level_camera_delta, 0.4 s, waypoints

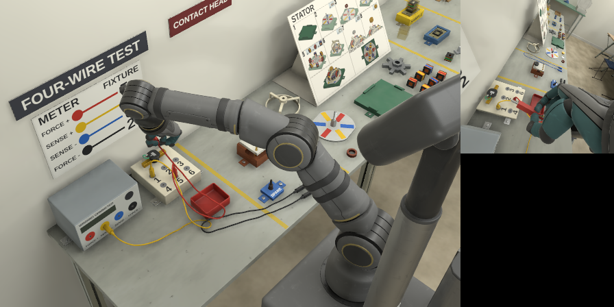R -172 889 871, -40 91 9, 85 33 41, 0, tips 15 30 90, 16 45 92, 5 37 55. Base. Camera 1130, 0 72 69, 100 1 0

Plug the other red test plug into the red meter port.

R417562379483492530500t501504498i500497498m500500499 B500500500
